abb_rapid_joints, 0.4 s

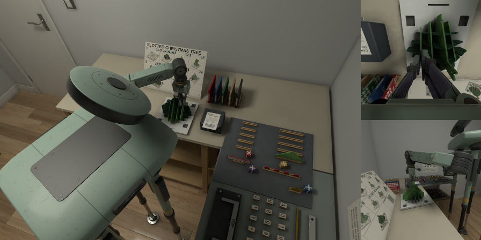R joints -83 102 72 121 70 99 120, 590 139 130, 0 0 -100, -34 94 0, 2. Torso joints 605. Base. Camera -85 -498 1097, 45 45 -77, 63 -77 -9
MoveAbsJ [-83.3,102.1,72.2,120.5,70.4,98.8,119.5], vmax, fine, tool0;
g_MoveTo 2.4;
Set_torso [605.1];
Set_base [0.0,0.0,0.0];

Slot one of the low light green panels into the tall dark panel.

MoveAbsJ [-83.4,101.2,73.5,121.3,71.7,97.9,119.3], vmax, fine, tool0;
g_MoveTo 12.4;
Set_base [0.2,0.0,0.0];
